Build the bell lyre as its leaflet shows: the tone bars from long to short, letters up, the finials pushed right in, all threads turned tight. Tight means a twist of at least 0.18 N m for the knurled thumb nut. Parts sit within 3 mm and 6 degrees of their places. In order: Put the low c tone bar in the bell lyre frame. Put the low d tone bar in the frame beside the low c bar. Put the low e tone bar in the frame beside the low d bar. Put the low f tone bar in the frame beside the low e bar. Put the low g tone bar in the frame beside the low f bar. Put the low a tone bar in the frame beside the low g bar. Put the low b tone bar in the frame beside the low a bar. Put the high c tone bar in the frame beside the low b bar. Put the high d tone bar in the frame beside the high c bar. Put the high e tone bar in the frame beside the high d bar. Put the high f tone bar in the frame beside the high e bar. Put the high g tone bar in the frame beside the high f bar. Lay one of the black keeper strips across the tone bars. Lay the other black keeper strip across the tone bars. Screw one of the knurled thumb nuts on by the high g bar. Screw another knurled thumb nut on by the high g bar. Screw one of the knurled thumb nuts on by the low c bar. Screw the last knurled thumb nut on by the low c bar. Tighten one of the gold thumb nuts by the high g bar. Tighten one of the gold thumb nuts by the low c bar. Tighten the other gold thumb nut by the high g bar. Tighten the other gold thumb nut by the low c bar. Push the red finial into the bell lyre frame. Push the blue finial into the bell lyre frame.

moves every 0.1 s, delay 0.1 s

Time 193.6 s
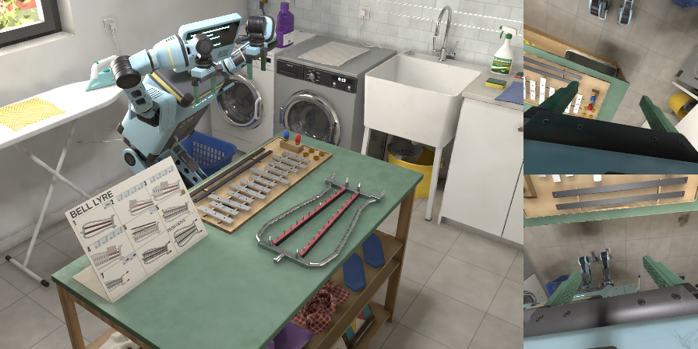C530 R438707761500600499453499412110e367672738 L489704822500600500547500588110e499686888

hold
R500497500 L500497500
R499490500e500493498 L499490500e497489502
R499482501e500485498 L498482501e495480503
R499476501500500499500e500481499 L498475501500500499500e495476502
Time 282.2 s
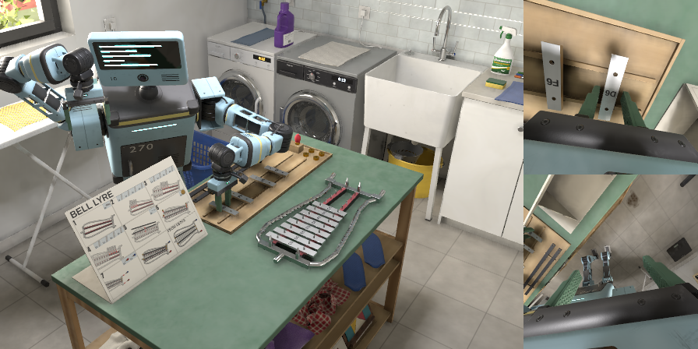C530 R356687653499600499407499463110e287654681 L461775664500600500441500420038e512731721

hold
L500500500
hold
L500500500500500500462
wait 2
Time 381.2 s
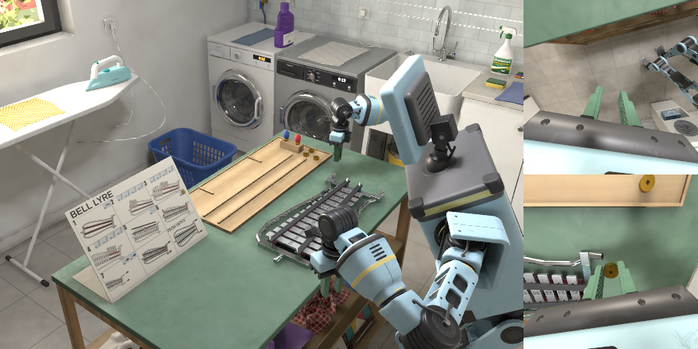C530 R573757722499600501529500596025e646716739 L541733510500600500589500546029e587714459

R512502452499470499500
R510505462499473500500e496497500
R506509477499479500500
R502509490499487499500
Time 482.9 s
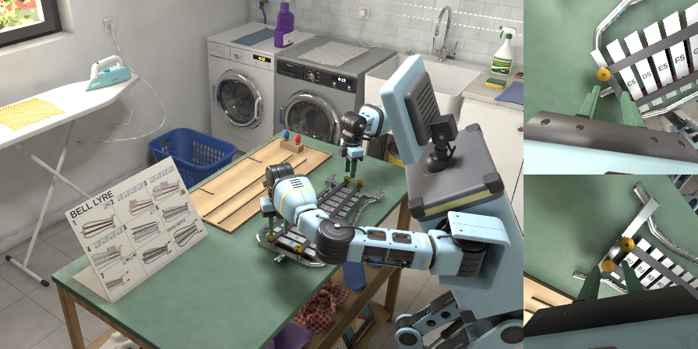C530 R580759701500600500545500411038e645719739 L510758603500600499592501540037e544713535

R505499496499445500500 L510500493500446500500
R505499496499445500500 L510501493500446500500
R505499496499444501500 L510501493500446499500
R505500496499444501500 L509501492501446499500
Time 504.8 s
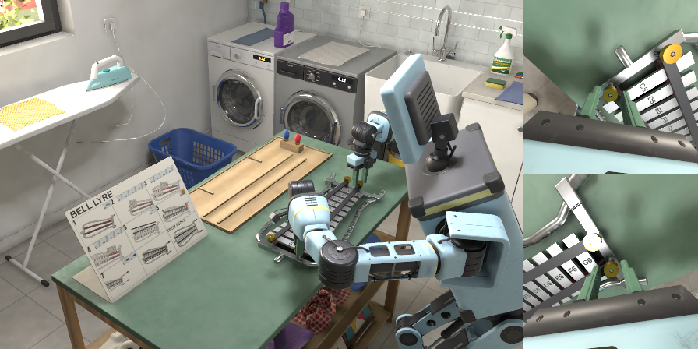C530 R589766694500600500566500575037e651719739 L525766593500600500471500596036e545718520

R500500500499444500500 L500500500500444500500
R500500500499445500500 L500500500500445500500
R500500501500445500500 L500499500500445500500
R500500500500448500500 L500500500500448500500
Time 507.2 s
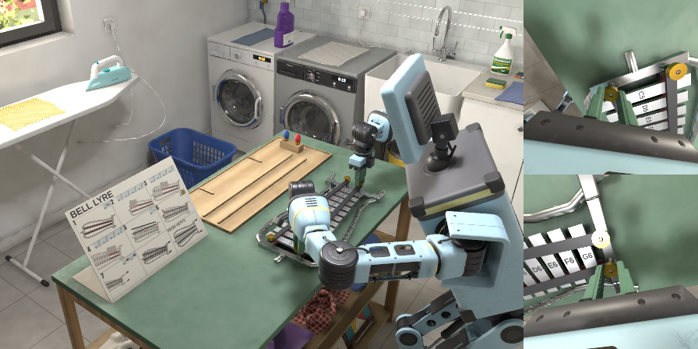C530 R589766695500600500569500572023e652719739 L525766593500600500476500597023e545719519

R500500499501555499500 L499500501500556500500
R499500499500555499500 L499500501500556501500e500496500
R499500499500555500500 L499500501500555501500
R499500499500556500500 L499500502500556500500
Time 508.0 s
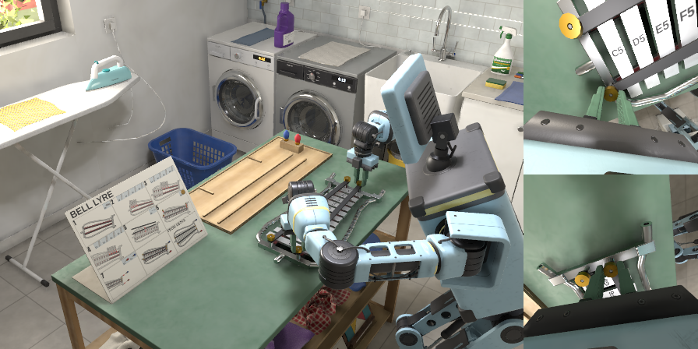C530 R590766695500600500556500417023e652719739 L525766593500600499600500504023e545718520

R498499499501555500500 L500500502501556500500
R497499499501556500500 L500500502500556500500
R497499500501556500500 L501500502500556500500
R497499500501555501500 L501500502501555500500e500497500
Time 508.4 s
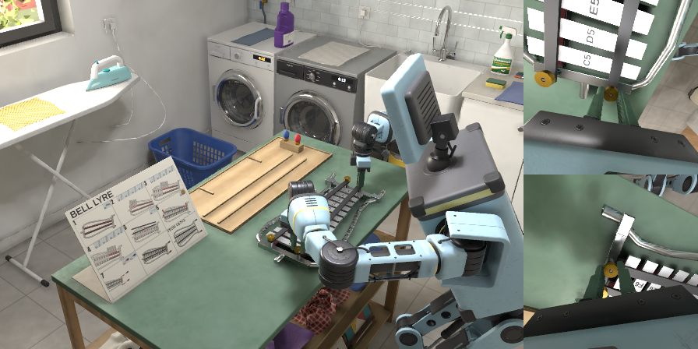C530 R590766694501600500487500401023e651720739 L525766593499600499577500436023e545718520

R497499500501556501500 L501500502500556500500
R498499501501556501500 L501500502500556500500
R498499501501556500500 L501500501500556499500
R498499501502556500500 L501500501500556499500
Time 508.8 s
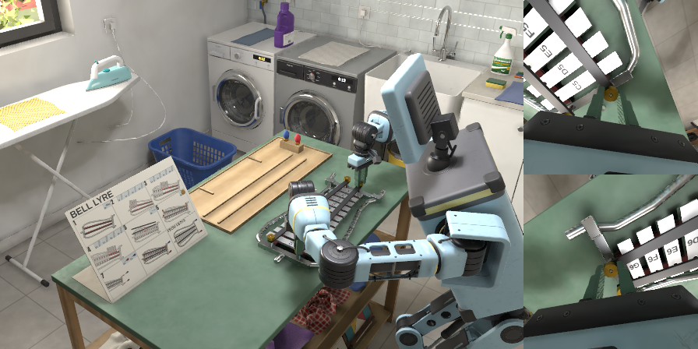C530 R589766694500600499412500452023e652718739 L525767593499600499494499400023e545718520

R498499501502556500500 L501500501500556500500
R498499501501556500500 L501500501500556500500
R499499501501555500500 L501500501500556500500
R500500500500488500500 L500500500500488500500
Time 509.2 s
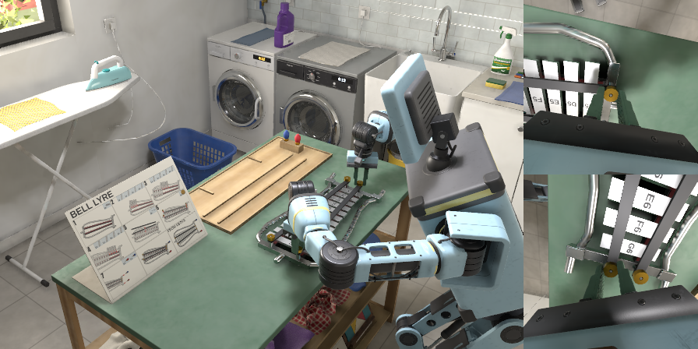C530 R589766694500600500405500532023e652719739 L525767593499600500422499437023e545718519

hold
hold
L500500500500495500500
hold
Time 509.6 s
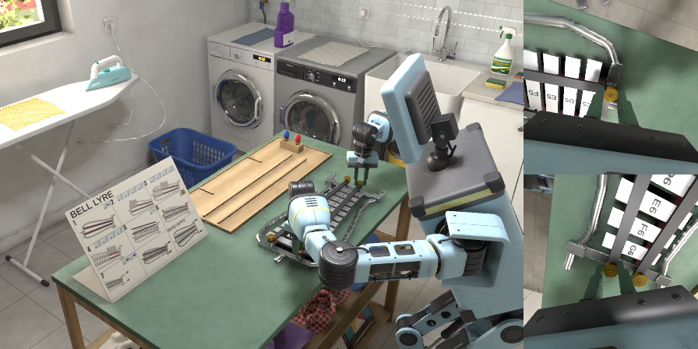C530 R589766694500600500400500502023e651719739 L525767593499600500445499417023e545718519

R500500500500504500500
R500500500500518500500
R500500500500533500500
R500500500500499500500
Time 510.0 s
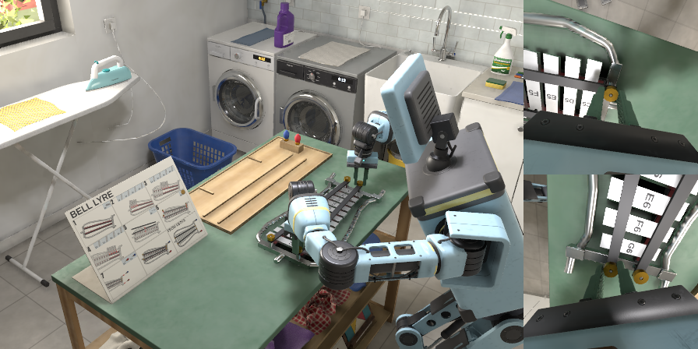C530 R589766694500600500402500520023e652719739 L525767593499600500445499417023e545718519

hold
hold
hold
hold
R500500500500505500500 L500500500500506500500
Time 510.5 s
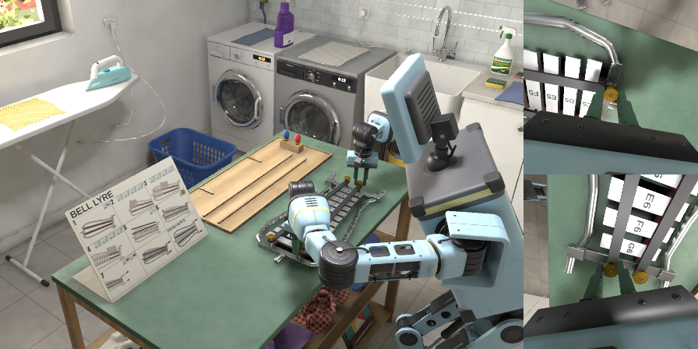C530 R589766694500600500401500513023e652719739 L525767593499600500445499417023e545718519

R500500500500510500500 L500500500500511500500
R500500500500509500500 L500500500500509500500
hold
hold
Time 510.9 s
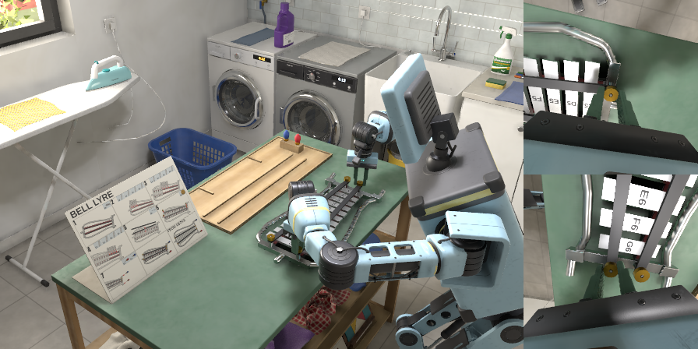C530 R589766694500600500402500522023e652719739 L525767593499600500437499422023e545718519

R500500500500507500500
R500500500500512500500
R500500500500509500500
hold
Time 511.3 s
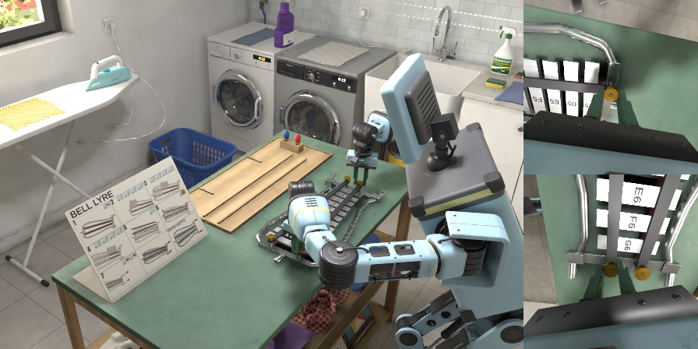C530 R589766694499600500405500531023e652719739 L525767593499600500437499422023e545718519

hold
R500500500500502500521 L500500500500501500521
hold
hold
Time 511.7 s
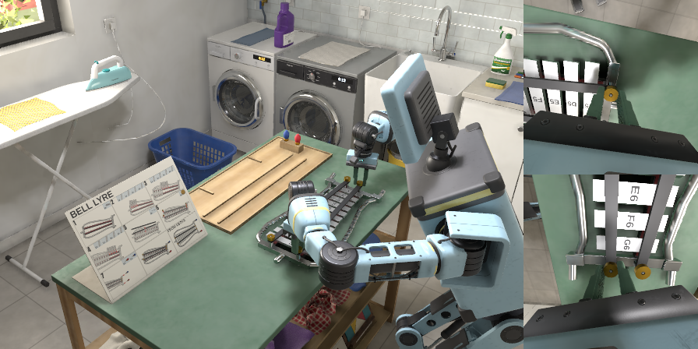C530 R589766694499600500406500533030e652719739 L525767593499600500437499423028e545718519

hold
R500499500 L500499500
R500492500 L500492500
R500484500 L500484500
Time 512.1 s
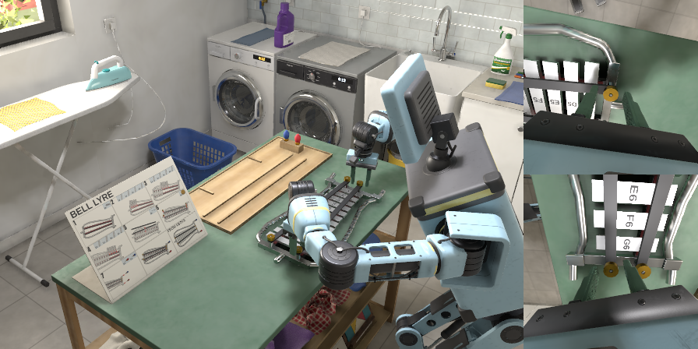C530 R589765694499600500406500534044e652719739 L525765593499600500436499423044e545718519

R500477500 L500474500
R500473500500499499500 L500467500
R500471500 L500465500
R499473500e485508500 L500466500
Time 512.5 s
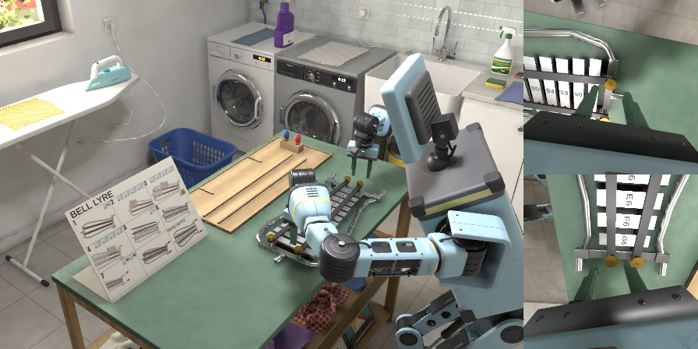C530 R589754694500600500406500533044e647724739 L525752593499600500436499423044e545711520

R499484500e492499500 L500468500e501478503
R500495500e497500500 L500472500e502473502
L500483500e502481501
hold
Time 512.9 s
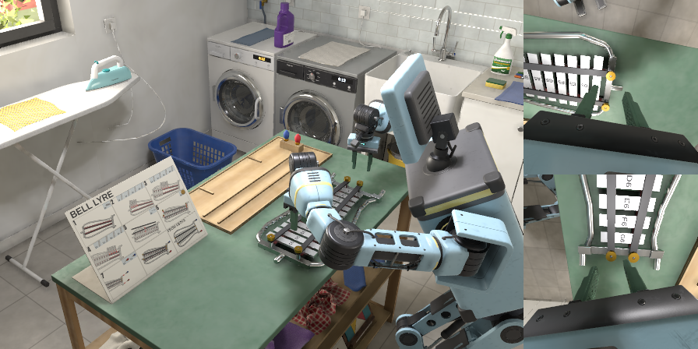C530 R589749694500600500406500533044e645724739 L525741593499600500436499423044e546704521

hold
hold
R494500510501489499500e498498500
R486500521503477498500e493499500
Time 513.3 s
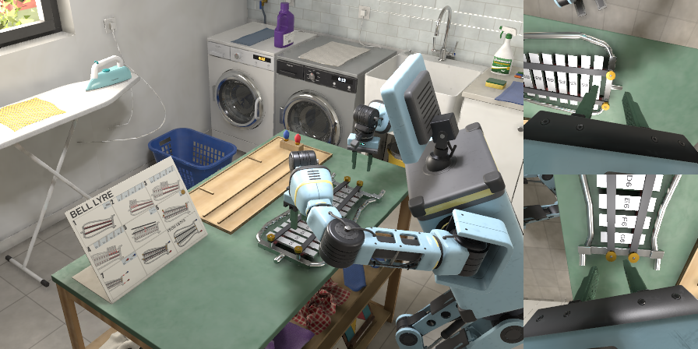C530 R588750696501600500404501527044e645723739 L525741593499600500436499423044e546702521

R479500530504467497500e487502499
R475501535505461497500e487500499
R473501539506458496500e489495500
R473500540506457495500e486492499
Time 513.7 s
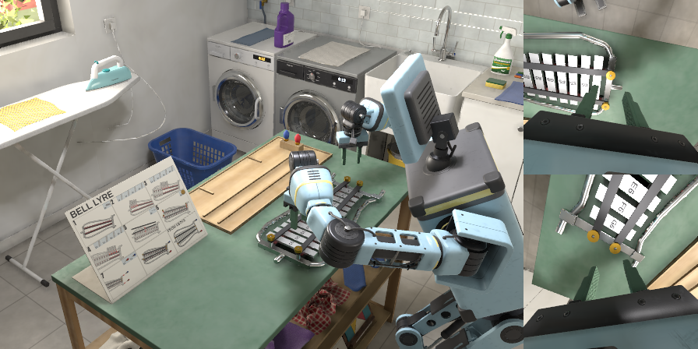C530 R578750710504600509404506473044e639723739 L525741593499600500436499423044e546702521

R473499540505457494500e486493499 L500500500
R473500540505457493500e486492499
R473500539505458492500e484493498
R472499540505458491500e482491497
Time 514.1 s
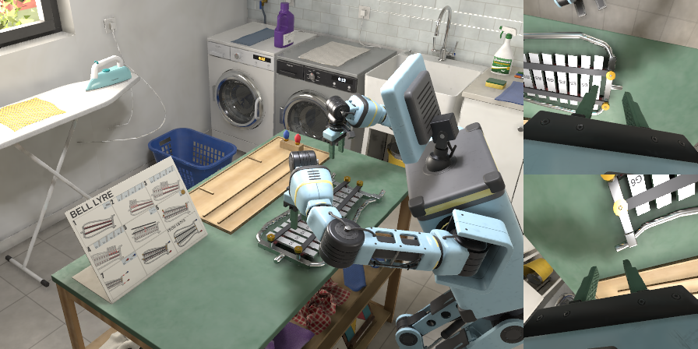C530 R567749725506598518434517427044e634720738 L525741593499600500436499423044e546702521

R472500540504457490500e483485497
R473500540504458488500e482481496
R473499540504459487500e479479495
R472498540503458486500e477476492 Le499501500
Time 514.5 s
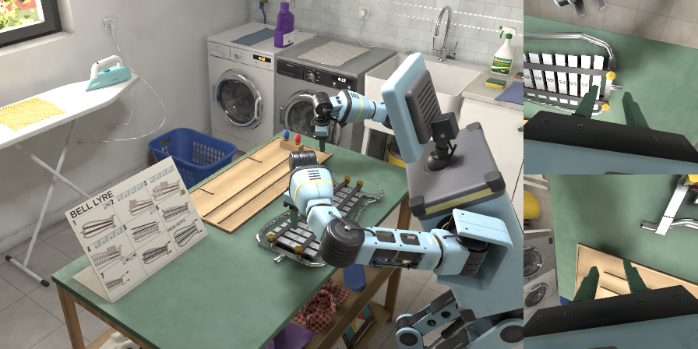C530 R555749742509596527493528404044e626715737 L525741593499600500436499423044e546702521

R472499541503457485500e476475490 Le499501500
R471498541503458484500e472477486
R473498541503460483500
R474499540502461482500
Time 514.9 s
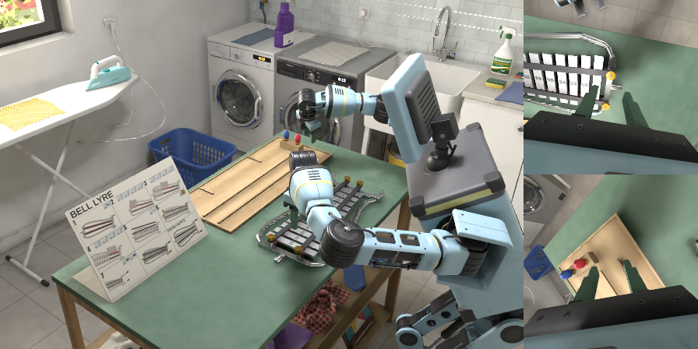C530 R542749761511592538563523426044e611704730 L525741593499600500436499423044e546703521

R475503538502462482500
R480509533502465483500
R489515525502470485500
R497515515501479490500
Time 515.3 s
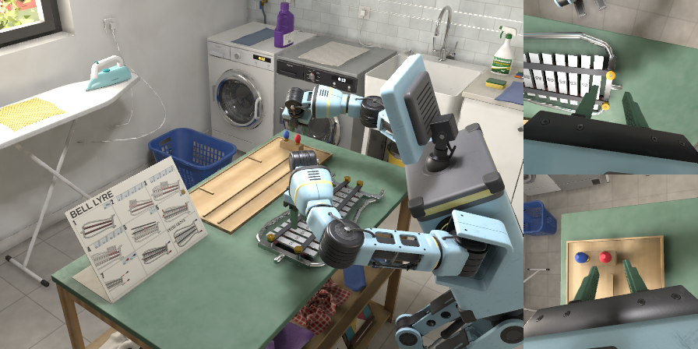C530 R534752775512588547595504468044e599706723 L525741593499600500436499423044e546703521

R500509506501490495500
hold
R499501499
hold
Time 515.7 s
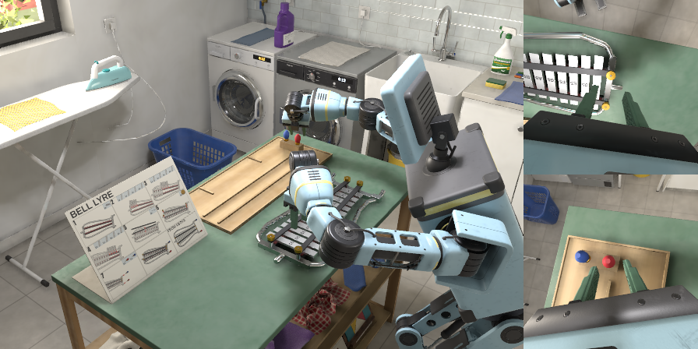C530 R534754777512587549597500476044e599707723 L525741593499600500436499423044e546703521

hold
R499508505
R499516509
R500519510
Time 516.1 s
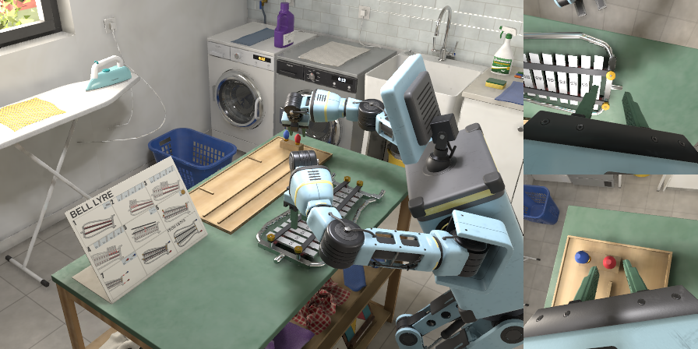C530 R533757778512587549597500476044e598708723 L525741593499600500436499423044e546703521

R502518510
R502516509
R502512507
R500508504
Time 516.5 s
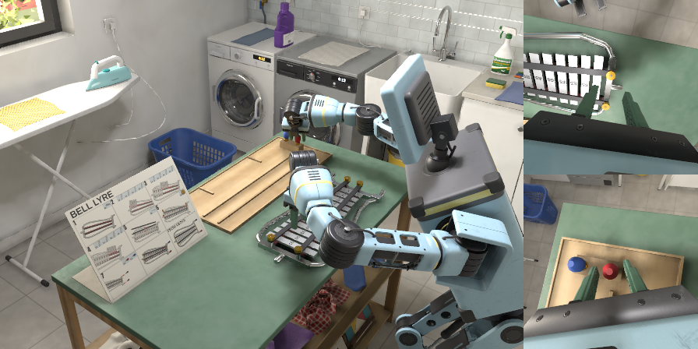C530 R534765783512587549597500476044e596713722 L525741593499600500436499423044e546703521

R500505502
R500502501
hold
hold
R500500501500500500460
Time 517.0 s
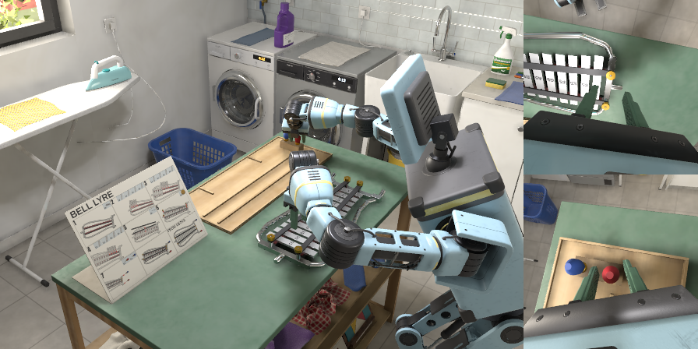C530 R534766783512587549597500476044e596713721 L525741593499600500436499423044e546703521

R500500500500500500460
R500500500500500500461
hold
R500500500
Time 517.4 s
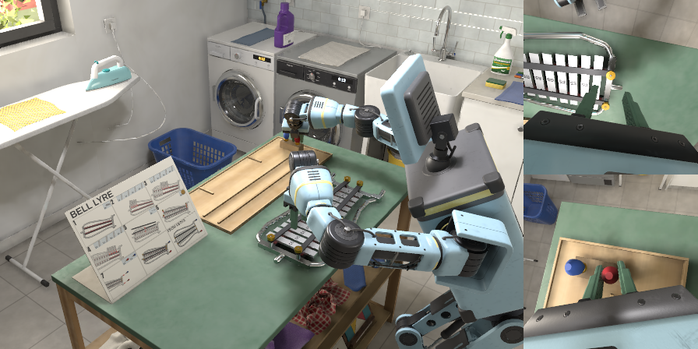C530 R534766783512587549597500476025e596713721 L525741593499600500436499423044e546703521

hold
R500497500
R500493500
R500486500
R500479500
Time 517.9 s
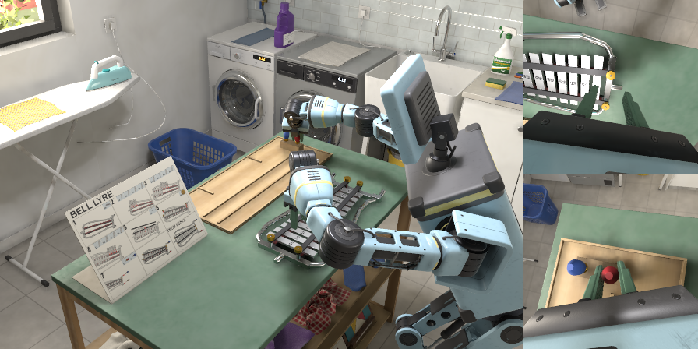C530 R534764783512587549597500476025e596713721 L525741593499600500436499423044e546703521

R502473498498500501500
R504471495495501504500
R510476490493502505500
R519486484491503505500
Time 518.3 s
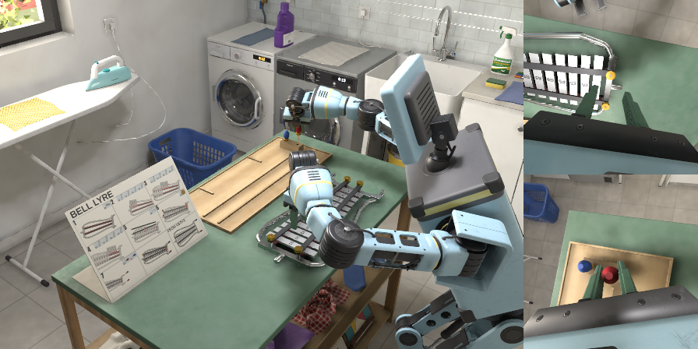C530 R535753782509589544597503475025e598708723 L525741593499600500436499423044e546703521

R525494479490503506500
R531499474489503507500
R537501469488503508500
R541503465486504508500
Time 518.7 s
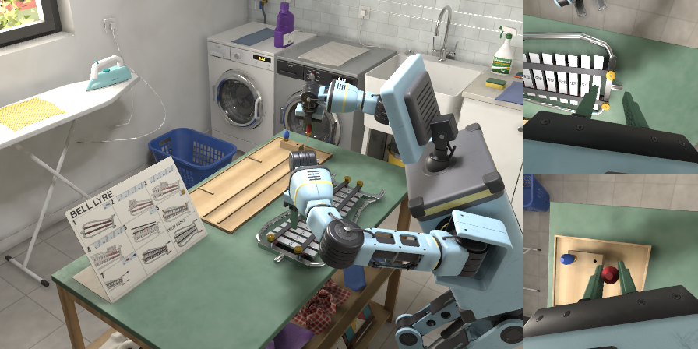C530 R549750770500596529595509470025e623707735 L525741593499600500436500423044e546703521

R542504464485504508500
R541503464484504508500
R542502464484504507500
R542502463484504507500
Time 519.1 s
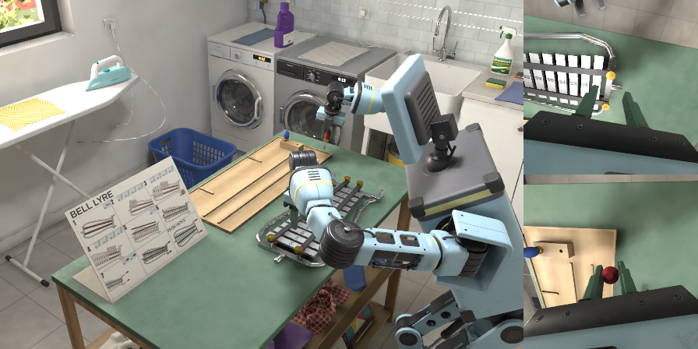C530 R565751757490599511592513463025e642712739 L525741593499600500436500423044e546703521

R542502464484504507500
R542502464484504507500
R542501463484504506500
R542501463484504506500
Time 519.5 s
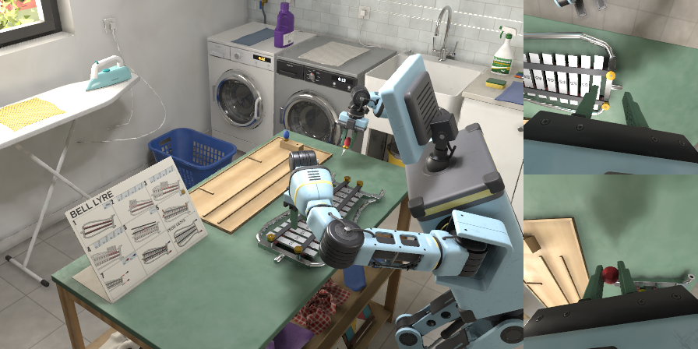C530 R586751739479597487588513454025e670722736 L525741593499600500436499423044e546703521

R542501464484504506500
R542500464483504506500
R542500464483503505500e544522472
R542500465483503504500e542525468
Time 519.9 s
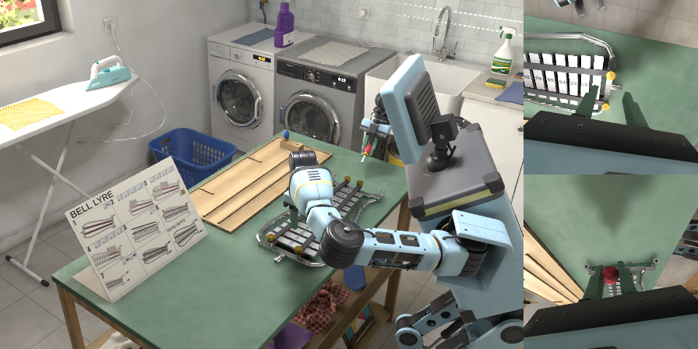C530 R604752724470589467584509447025e691731726 L525741593499600500436499423044e546703521

R543500464483503504500e541524463
R540508467485503504500e536525460
R533522473487502503500e536514459
R521533480491501502500e529503466
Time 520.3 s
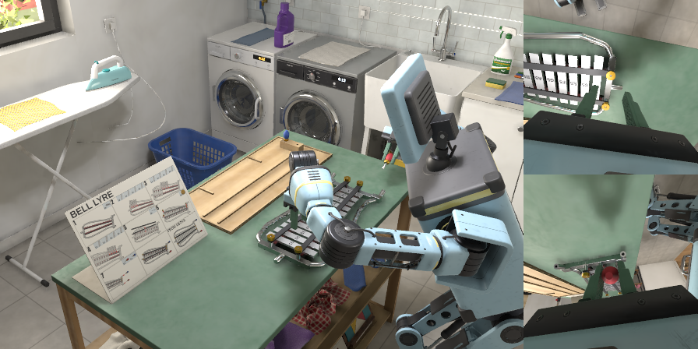C530 R621756710463578450582501442025e707740709 L525741593499600500436499423044e546703521

R507538486e516503479
R497532489
R493518490
R494507493
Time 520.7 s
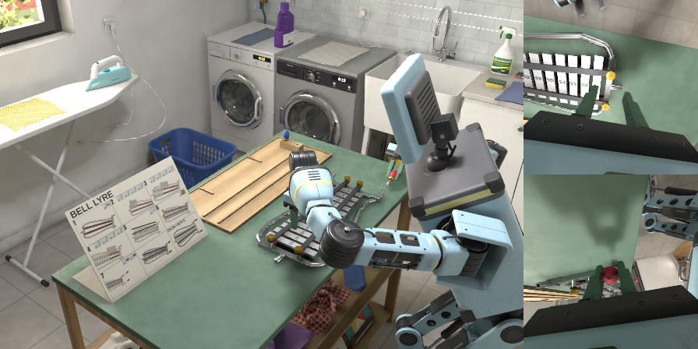C530 R622769705463576447582500442025e711741703 L525741593499600500436499423044e546703521

hold
R500500499
hold
hold
